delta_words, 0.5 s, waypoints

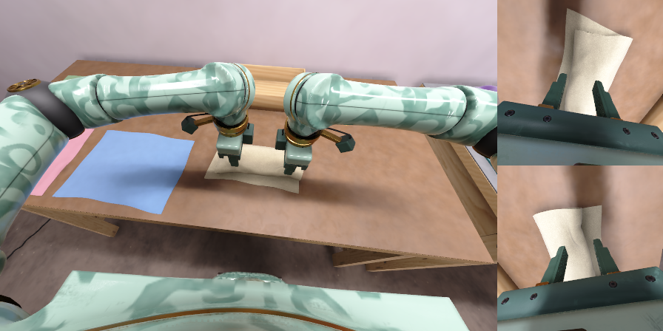R 105 386 258, 2 99 12, -14 12 -98, 43. L -33 384 283, 1 99 12, 12 -12 99, 43. Base. Camera 480, 0 84 54, 100 0 0

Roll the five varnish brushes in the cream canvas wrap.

R left 4 down 45 near 22 tipaway 5 tipright 1 close 10 L left 2 down 46 near 17 tipaway 5 tipright 1 close 9 B500500500
